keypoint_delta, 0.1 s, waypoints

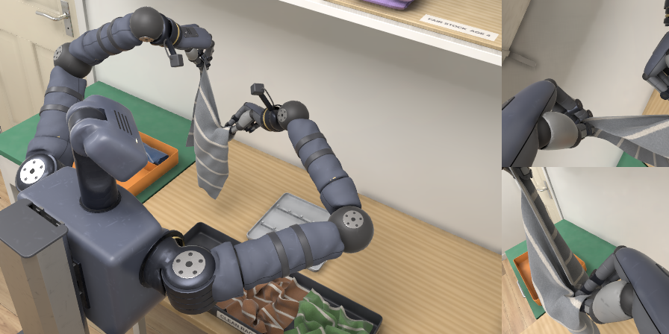R -24 824 1181, -75 66 0, 0 0 100, 0, tips 9 38 124, 18 48 125, 6 45 63, -10 43 55, -22 42 50. L -92 671 1241, 5 91 42, -86 25 -44, 0, tips 15 -47 124, 22 -55 127, 4 -48 124, -12 -47 122, -28 -49 109. Camera 1183, 3 62 78, 100 -5 0

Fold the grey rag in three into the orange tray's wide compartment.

R498502500503504499503504499t510535484i507468480m500500500r500500500l501500500 L499497501497503496504500501t504471484i497524489m501507497r500500500l500500500
